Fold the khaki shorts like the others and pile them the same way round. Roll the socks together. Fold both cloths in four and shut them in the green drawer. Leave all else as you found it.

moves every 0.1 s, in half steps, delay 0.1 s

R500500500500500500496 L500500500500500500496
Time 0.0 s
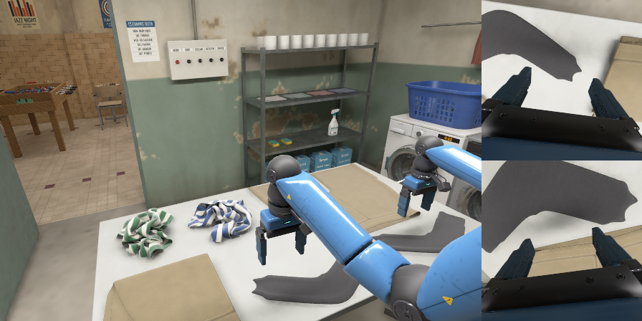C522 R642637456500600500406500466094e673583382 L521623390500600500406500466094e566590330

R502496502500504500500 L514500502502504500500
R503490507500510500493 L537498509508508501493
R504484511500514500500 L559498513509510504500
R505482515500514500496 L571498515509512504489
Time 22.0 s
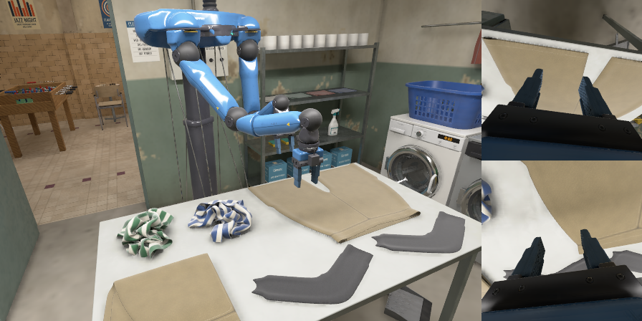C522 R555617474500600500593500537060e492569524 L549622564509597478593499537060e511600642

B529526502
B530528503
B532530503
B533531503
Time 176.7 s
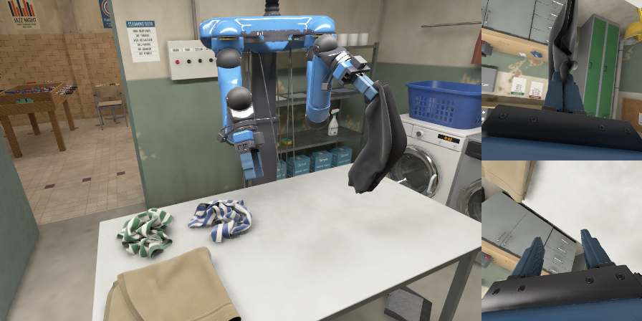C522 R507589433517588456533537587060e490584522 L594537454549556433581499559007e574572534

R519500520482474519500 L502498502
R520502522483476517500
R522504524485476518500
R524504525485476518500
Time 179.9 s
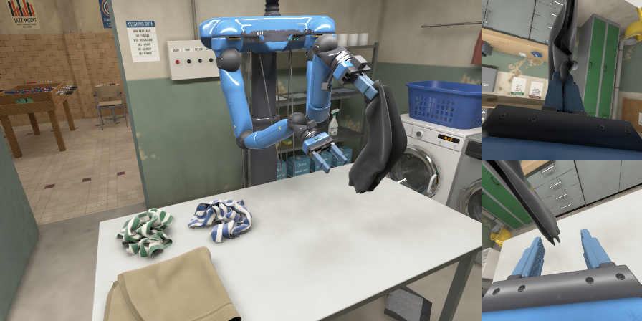C522 R578598467547546424412522459060e501605564 L595537454549556433581499559007e574572534

R525502507485478516500
R513500504490486510500
R504500503497494504500
R500500502
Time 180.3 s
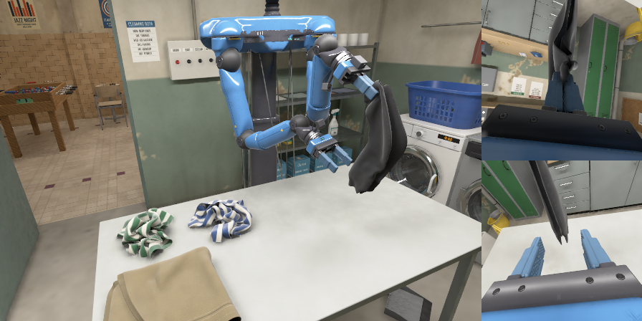C522 R582598468552544427416509446060e501604564 L595537454549556433581499559007e574572534

hold
R500500498
R508506487
R519514475500500500497
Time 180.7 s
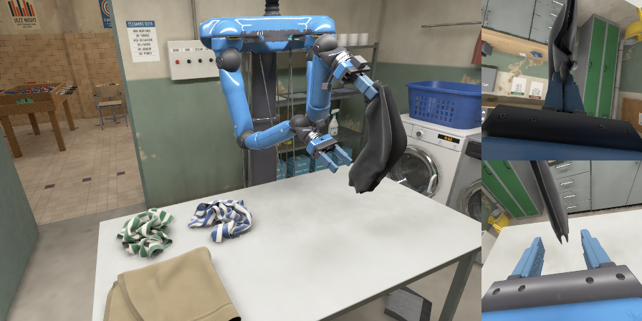C522 R583599467553544427417509445060e501604564 L595537454549556433581499559007e574572534

R525520464
R528524456
R530524457
R529524461500500500496
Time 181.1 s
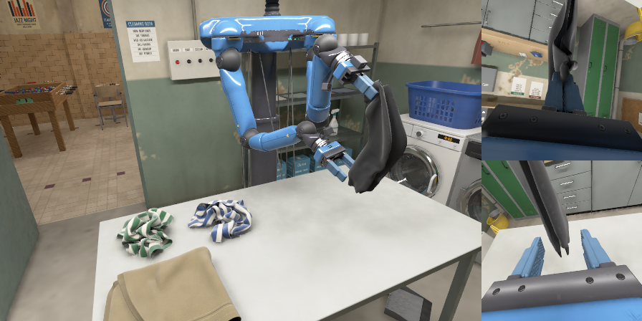C522 R588603459552544427417509446058e506602559 L595537454549556433581499559007e574572534

R524520466
R517514475
R508506487
hold
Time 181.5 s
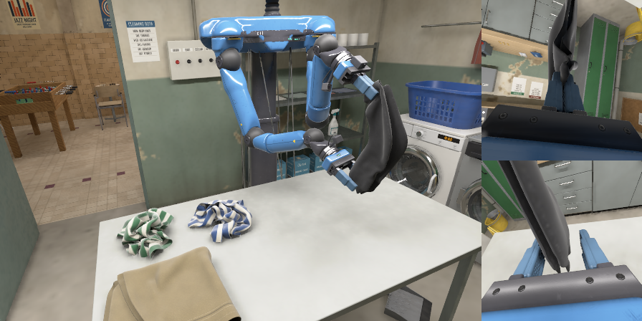C522 R593608452552544427417509446056e510599553 L595537454549556433581499559007e574572534

hold
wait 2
R502500502500500500486
hold
R500500500
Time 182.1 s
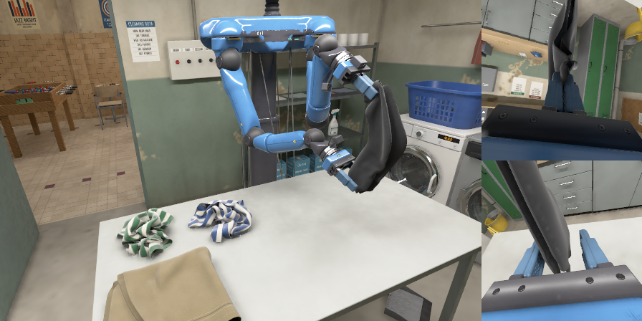C522 R593608452552544427417509446056e510598553 L595537454549556433581499559007e574572534

hold
R500498500500500500486
hold
hold
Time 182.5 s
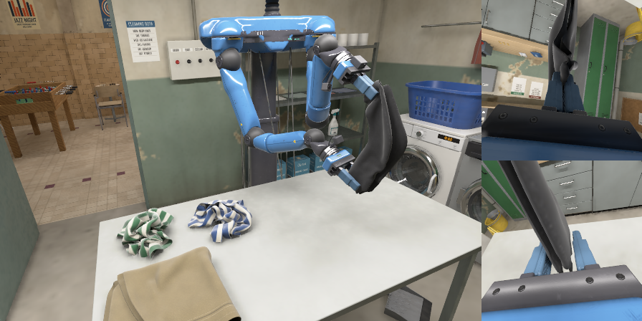C522 R593608452552544427417509446029e511598553 L595537454549556433581499559007e574572534

hold
R500500500500500500486
hold
hold
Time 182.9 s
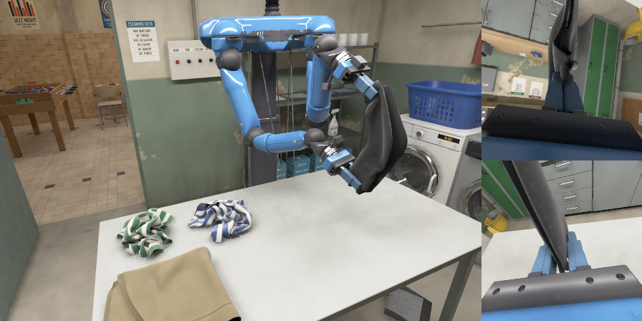C522 R593608452552544427417509446015e511598553 L595537454549556433581499559007e574572534

R500498502
R500498502500500500486
hold
hold
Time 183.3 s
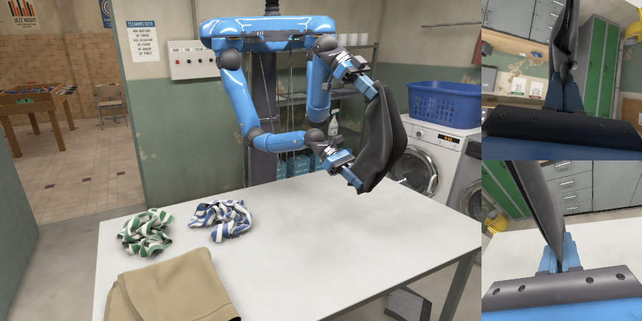C522 R593608452552544427417509446008e511598553 L595537454549556433581499559007e574572534

hold
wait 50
R500498498493500495500 L501502496502500502500
R500494498486500489500 L501504492503500505500
R502494498482500489500 L502506488506500503500
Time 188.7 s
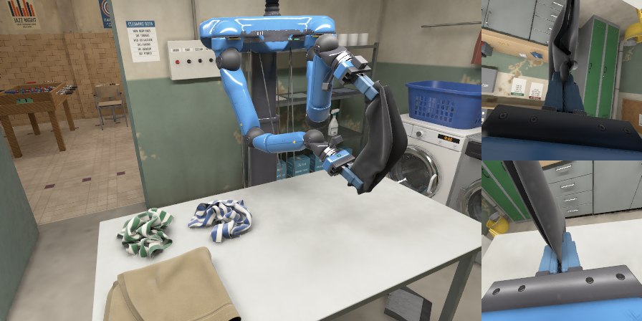C522 R593607451554540426417510445008e510599553 L595538453548557434581500558007e574572534

R503494496482500489500 L502508486506500503500
R503494496484500487500 L503508484505500505500
R503492496484500487500 L503506484505500505500
R502494498484500489500 L502506488506500503500
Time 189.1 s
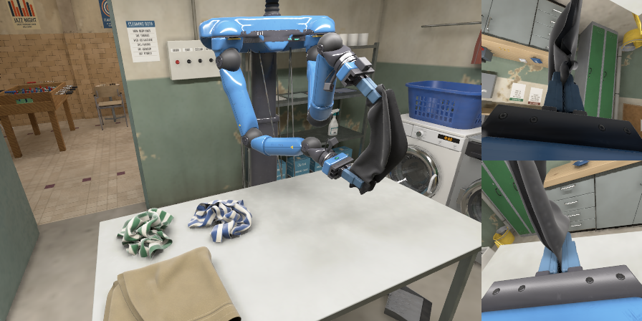C522 R594606450556525421418510444008e508600556 L595539450546562436581500558007e576570532

R500494498484500489500 L501504492506500503500
R500498500
R500498502496500497500
hold
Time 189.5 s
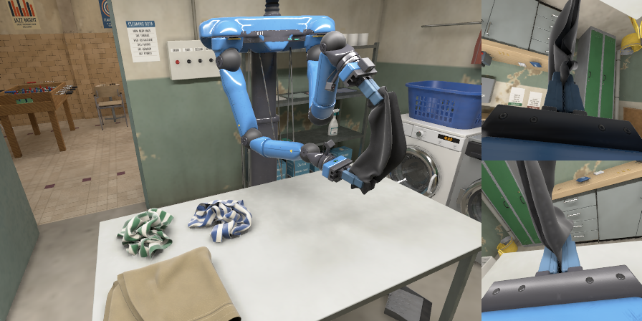C522 R594605450558514420418510443008e507601557 L596540448545564438581499558007e577567531

hold
hold
L500500500
hold
